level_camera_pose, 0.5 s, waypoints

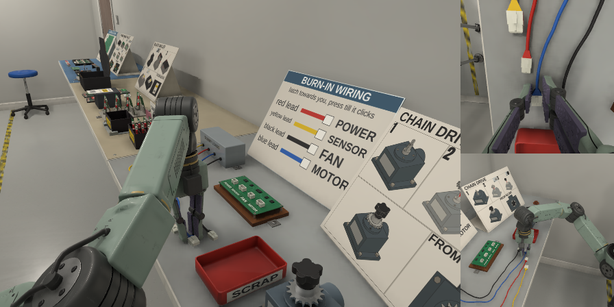R -85 426 595, 5 100 -7, 83 0 56, 16. Camera 1296, 0 39 92, 100 0 0
R479607399505600493583500556016

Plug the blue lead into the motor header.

R484593403514597520592480534000
